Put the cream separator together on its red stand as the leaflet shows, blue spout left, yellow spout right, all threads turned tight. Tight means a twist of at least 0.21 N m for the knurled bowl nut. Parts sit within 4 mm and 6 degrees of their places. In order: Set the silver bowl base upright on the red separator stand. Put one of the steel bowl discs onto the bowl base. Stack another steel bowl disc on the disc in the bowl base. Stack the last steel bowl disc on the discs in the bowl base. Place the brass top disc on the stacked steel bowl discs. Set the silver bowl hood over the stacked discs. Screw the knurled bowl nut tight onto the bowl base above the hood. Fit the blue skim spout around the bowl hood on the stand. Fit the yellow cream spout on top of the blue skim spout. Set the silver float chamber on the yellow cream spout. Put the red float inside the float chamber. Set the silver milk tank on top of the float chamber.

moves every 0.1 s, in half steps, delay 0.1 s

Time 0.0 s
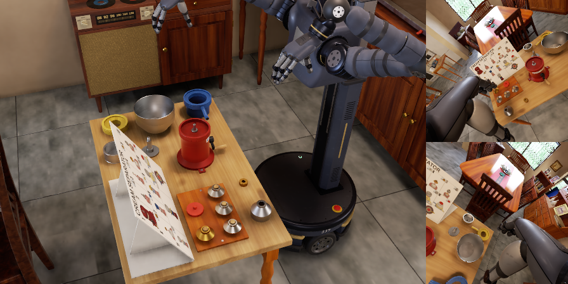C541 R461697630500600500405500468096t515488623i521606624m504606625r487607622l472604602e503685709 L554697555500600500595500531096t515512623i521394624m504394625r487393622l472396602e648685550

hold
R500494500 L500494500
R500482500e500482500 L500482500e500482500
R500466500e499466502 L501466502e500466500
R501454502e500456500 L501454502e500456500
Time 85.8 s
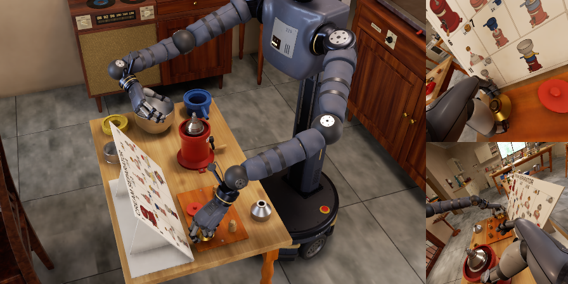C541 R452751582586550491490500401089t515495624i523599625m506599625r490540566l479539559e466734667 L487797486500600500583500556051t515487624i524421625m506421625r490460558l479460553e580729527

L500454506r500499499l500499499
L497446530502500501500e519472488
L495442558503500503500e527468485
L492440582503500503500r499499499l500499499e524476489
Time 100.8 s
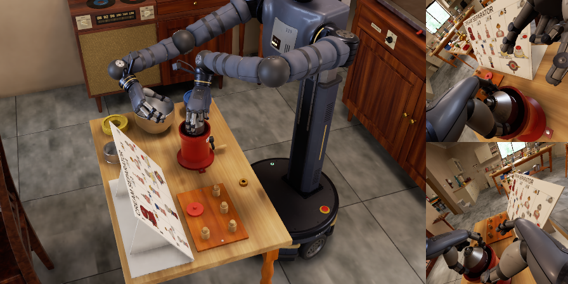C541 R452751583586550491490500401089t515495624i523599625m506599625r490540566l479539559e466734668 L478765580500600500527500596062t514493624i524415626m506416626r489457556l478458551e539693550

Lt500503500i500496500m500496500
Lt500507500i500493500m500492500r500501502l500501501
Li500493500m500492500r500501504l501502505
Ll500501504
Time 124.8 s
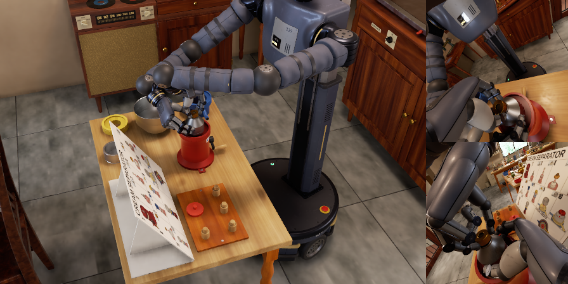C541 R475765580586550491490500401060t516508624i524584625m507582625r490543556l478542551e472751678 L478753581500600501429501430023t515473624i524435625m506435625r490457556l478458551e534704556

L500500500498492499500t500501500i500499500m500499500
L499500498498480501500t500502500i500497500m500497500
L499500498498446501500t500503500i500496500m500496500e532500455
L499500498498414501500i500498500m500497500
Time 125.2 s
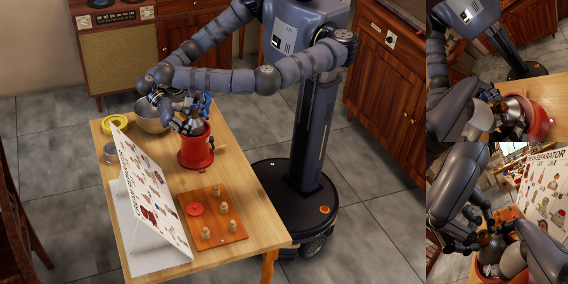C541 R475765580586550491490499401060t516508624i524584625m507582625r490543556l478542551e472751678 L478753581500600500434500425026t515475625i524433625m506434625r490457556l478458551e535704554

Re499502502 L501500498500398500500i500499500e576498420
L501500498500394500500t500500499m500499500r500501502l500501501
L499500498500394500500m500499500r500500504l501502505
L500500500500396500500t500499500r500501504l500501503e578474447
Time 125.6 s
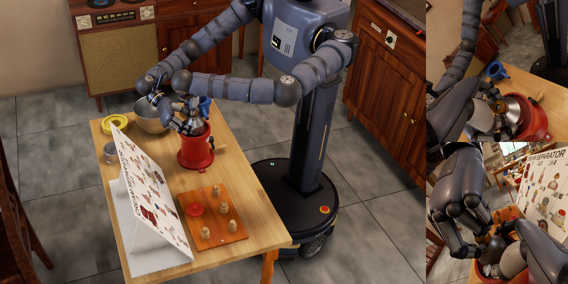C541 R475765580586550491490500401060t516508624i524584626m507582625r490543556l478542551e472750678 L478753581500600499501499400031t515477624i524431625m506431626r490458556l478458551e550704539

L500500500501404502500i500499500r500503504l501502505
L500500500501412502500r500502504l500501504e548438479
L500500500502422501500r500502504l501501504
L500498500500430500500r500500502
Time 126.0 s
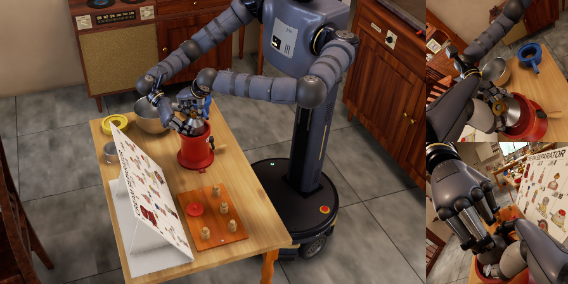C541 R475765580586550491490500401060t516508624i524584626m507582625r490543556l478542551e472751678 L478753581500600499568499426031t515476624i524430625m506431626r490460562l478461557e564695530

L500500500500434500500r500500502
L500500500500436500500l500500501
L500502500501436498500e491478511
L498502501500436500500r500499501e489518499
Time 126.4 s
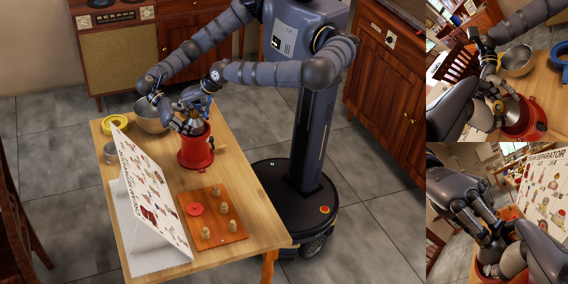C541 R475765580586550491490500401060t516508624i524584626m507582625r490543556l478542551e472751678 L478753581500600500595500469031t515476624i524430625m506430626r490460565l479461559e566681532

L498502499500432500500e479536500
L498500499500416500500
L498500499500402500500
L498498501498396501500
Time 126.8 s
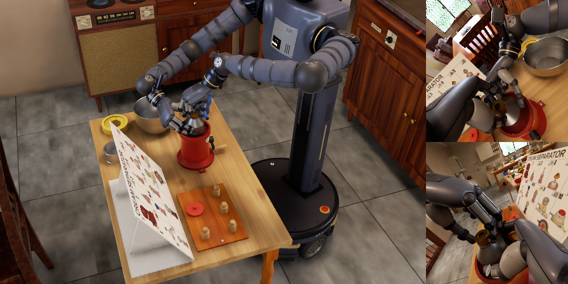C541 R475765580586550491490500400060t516508624i524584626m507582625r490543556l478542551e472751678 L478753581501600500597499524031t515476624i524430625m506430626r490460566l478461560e561686534

L498500499498396499500e424492561
L498500499499396498500
L500500500499402498500
L501502502499440498500e460504541
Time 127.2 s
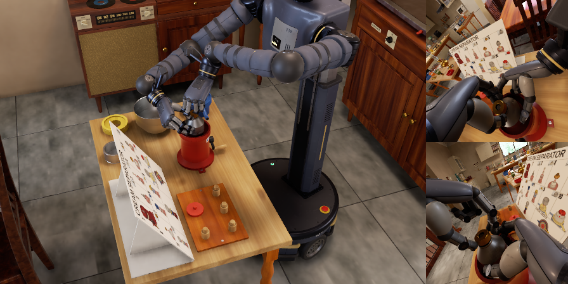C541 R475765580586550491490500401060t516508624i524584626m507582625r490543556l478542551e472751678 L478753580499600500552500586031t515476624i524430625m506430626r490460566l478461560e546685545

L500502500499480498500
hold
hold
L500500500500500500500
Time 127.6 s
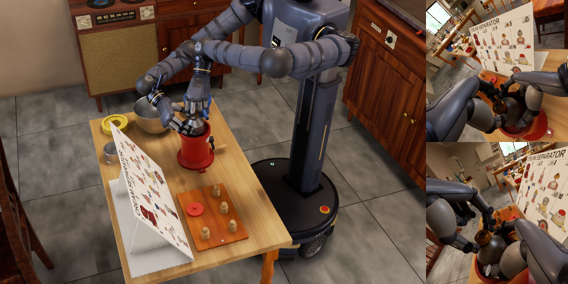C541 R475765580586550491490500401060t516508624i524584626m507582625r490543556l478542551e472751678 L478753581500600500527500596031t515476624i524430625m506430626r490460566l478461560e541685550

hold
Lt500495500i500505500m501506500
hold
Lt500495500i500505500m500506500
Lt500499500i500501500m500502499
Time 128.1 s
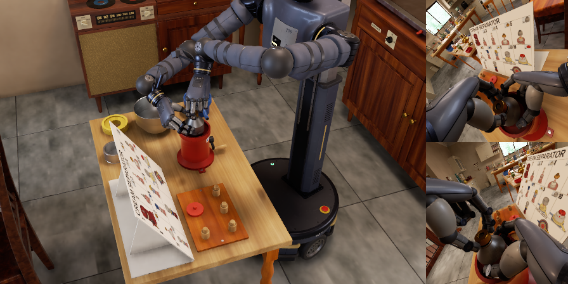C541 R475765580586550491490500401060t516508624i524584626m507582625r490543556l478542551e472751678 L478753581500600500527500596025t515473625i524433625m507434626r490460566l478461560e541685550

Lt500495498i499502499m500504498r500500499l501500499
Lt500490498i499504499m500505498r500500497l501500497
Lt500491498
Lt500493498i500503499r500500497
L499500498500524500500t500494498i500502499r500500497l500500498
L498502499500566500500l500500498
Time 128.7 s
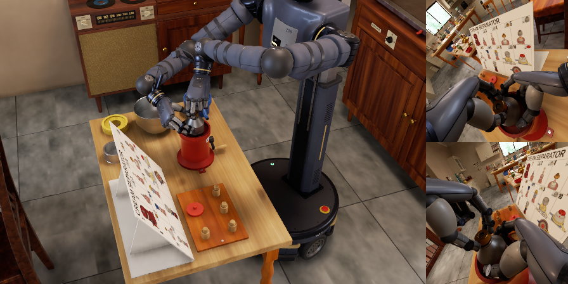C541 R475765580586550491490500401060t516508624i524584626m507582625r490543556l478542551e472751678 L478753581500600500527500596023t515472624i524435625m507434626r490460563l479461557e541685550

L499500498502596499500t500494499m500504499r500500497l500500498e562494441
L502500499502606499500r500499498l500499498
Rt498537492i498480497m500484496 L500500500501606502500e574506442
L498500501501602502500t499492498m500504498r500499499
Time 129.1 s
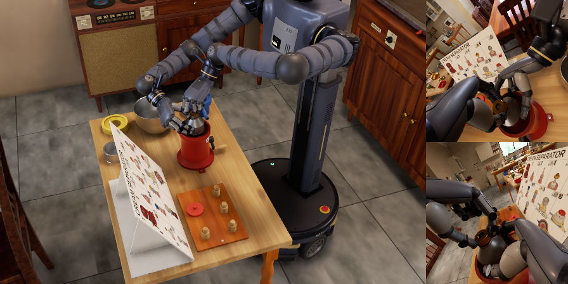C541 R475765580586550491490500401060t516508624i524584626m507582625r490543556l478542551e472750678 L478753580501600500579499561023t516473624i524435625m507435626r490460560l479460554e553685539

L500500500502596501500t499491498i499503500m500505498r500499498l500499498e557504466
L500502500502584499500
L498500501500574500500r500499498
Rt498536493i498481497m499485497 L498500501501570502500t499492498l500499499
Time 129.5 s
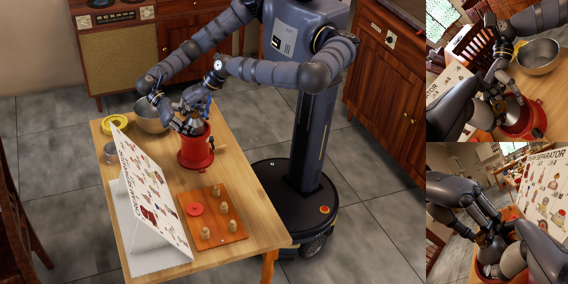C541 R475765580586550491490500401060t515508624i524583625m507582625r490543556l478542551e472751678 L478753580501600500600499493023t516472624i524434625m507435625r490458558l478459552e565686531

L500500500502570501500t499493498r499499499e509530489
L500500500500570500500t499494499i500502500m500504499e493528498
Rt499535493i497482497 L498502501500572500500r500500501l501501501
L498500501500578500500i500502499
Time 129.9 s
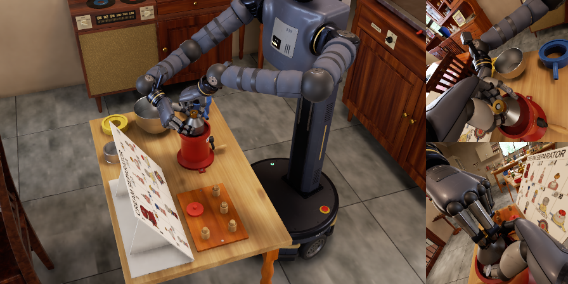C541 R475765580586550491490500401060t515508624i524583625m507582625r490543556l478542551e472751678 L478753580500600500583500444023t516472624i524435626m507434626r490457557l478458551e566692530

L500500500500584500500
L500502500500592500500e441534533
L498502501500602500500
L498500501500606500500
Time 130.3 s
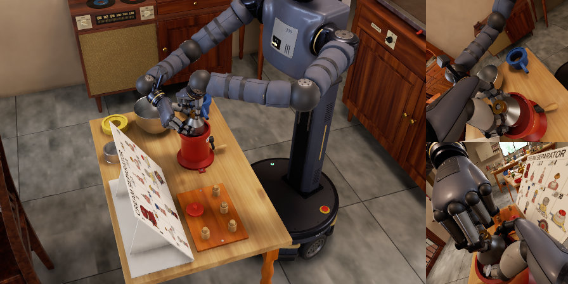C541 R476765580586550491490500401060t515508624i523583625m507582625r490543556l478542551e472751678 L478753580500600500533499406023t516472625i524435625m507435626r490458558l479459552e557702533

Rt499534494 L500500500500606500500t499492498e417506571
L500502500500608500500i500503500m499505498
L500502500500604500500t499491498r500499499l500499499e428492585
L498500501498570501500
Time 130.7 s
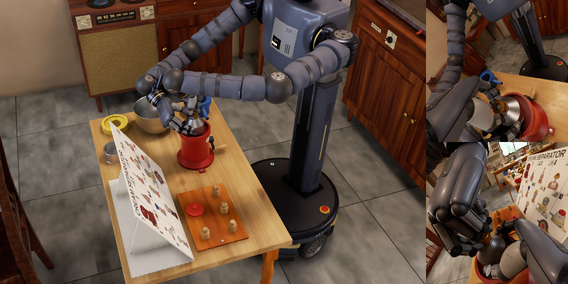C541 R475765580586550491490500401060t515508624i523584625m507582625r490543556l478542551e472751678 L478753580500600501454501411023t516472625i524435625m506435626r490458558l479459552e540705548

L498500501498528499500r499499498
Li499502499
hold
Lt498492498m500503499
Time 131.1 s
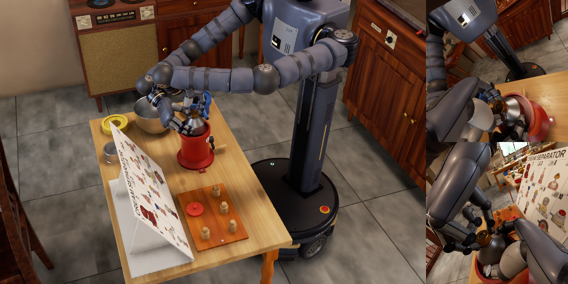C541 R476765580586550491490500401060t515508624i523583625m507582625r490543556l478542551e472750678 L478753581501600501429502430022t516473625i524436625m506435626r490457556l478458551e533704556

Lt499497499i500501500m500501499
L500500500496498501500t500501500i501500500m500499500
L500500500496492501500t500502500i501498500m500498500
L499500498498484501500t500503500i500496500m500497500
L499502498500454500500t500503500i500495500m500496500
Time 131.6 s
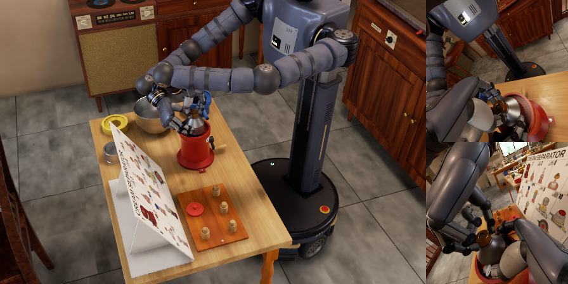C541 R475765580586550491490499401060t515508624i523584625m507582625r490543556l478542551e472750678 L478753581500600500431500428025t516475625i524435625m506434625r489457556l478458551e534704556

L499502498500418500500r500500501e556504431
L501500498500400500500t499500500i500498500l500500503
L501500498500396500500r501502506l501502505e584496420
L499500498501394502500r500501504l501503504
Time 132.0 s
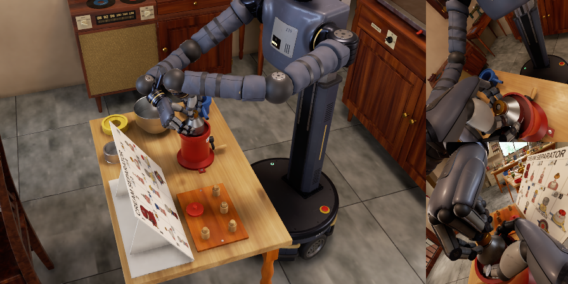C541 R475765580586550491490500401060t516508624i523584625m507582625r490543556l478542551e472750678 L478753581501600500477500403032t516477625i524430625m506430625r490457557l478458552e544705543

L498500501501394502500r500502506l501502504e582478441
Re502508499 L500500500500402500500m501500500r500501505l500501503
L500500500500412500500r500502503l500500502e551442476
L498500501501418502500r500500502l500500502
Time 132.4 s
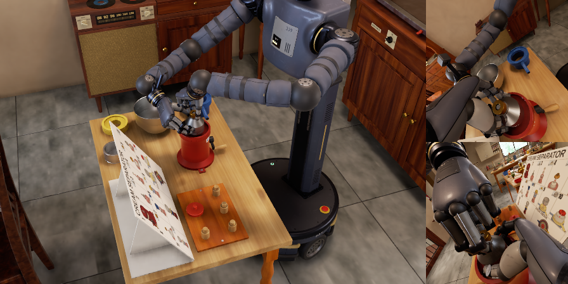C541 R475765580586550491490500401060t516508624i523584625m507582625r490543556l478542551e472750678 L478753580501600499552499414032t515477625i524430625m506430625r490459564l479461558e561700531

Rt498535494i499482498 L498498501501428502500r500500501
L500500500500434500500e508430512
L500500500500436500500
L501500502500436500500e497472509
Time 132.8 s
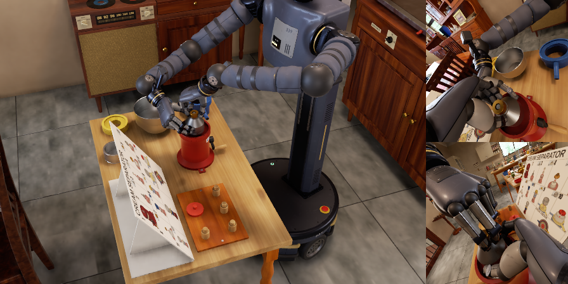C541 R475765580586550491490500401060t516508624i524584625m507582625r490543556l478542551e472751678 L478753580500600499590500456032t515477625i524430625m507430625r490460566l478461559e566685531

L498500501502436499500e491518499
Rt498536493i498481498 L497500497500432500500e481536500
L498500499500420500500
L498500501500406500500
